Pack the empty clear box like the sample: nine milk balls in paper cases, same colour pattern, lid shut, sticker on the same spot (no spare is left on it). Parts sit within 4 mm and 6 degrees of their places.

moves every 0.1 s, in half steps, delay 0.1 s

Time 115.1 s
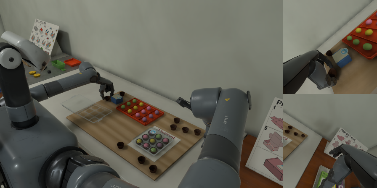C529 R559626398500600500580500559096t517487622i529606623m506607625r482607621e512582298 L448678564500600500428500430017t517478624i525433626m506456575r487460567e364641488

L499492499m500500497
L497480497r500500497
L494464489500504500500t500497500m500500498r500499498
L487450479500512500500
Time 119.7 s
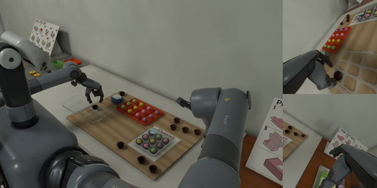C529 R559626398500600500580500559096t517487622i529606623m506607625r482607621e512582298 L437669541500600500405500468021t516480624i526427626m506456574r487460567e345634480

L552478558500484500500
L558492567500482500500i500501500
L560498570501482499500
L560500570503482500500
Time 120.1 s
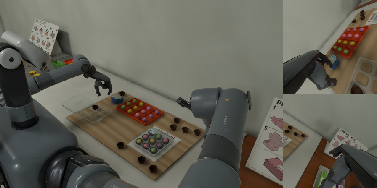C529 R559626398500600500580500559096t517487622i529606623m506607625r482607621e512582298 L450665555500600499410500456021t516480624i526428626m506456574r487460567e360634489

L560502570503482500500
L558506570501482499500
L559514568501484499500
L551522560503484500500
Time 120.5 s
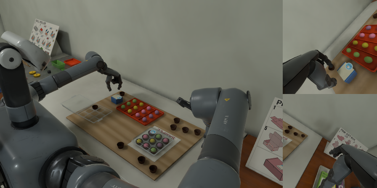C529 R559626398500600500580500559096t517487622i529606623m506607625r482607621e512582298 L462666570500600499417500445021t516480624i526428626m506456574r487460567e380635495

L539524543503484500500
L522520526503488500500
L510514513503492500500
L503508506
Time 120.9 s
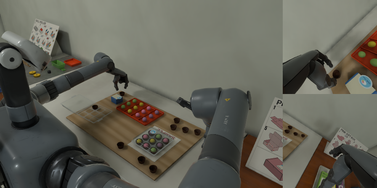C529 R559627398500600500580500559096t517487622i529606623m506607625r482607621e512582298 L468670577500600500422500437021t516480624i526428626m506456574r487460567e390635496

L500504503500498500500
hold
hold
hold
hold
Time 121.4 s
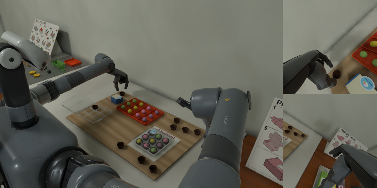C529 R559627398500600500580500559096t517487622i529606623m506607625r482607621e512582298 L468671577500600500423500437021t516480624i526428626m506456574r487460567e391635496

L503518497t500504500i500496500
L506534494t500505500i500494500
L504534496
L501522499
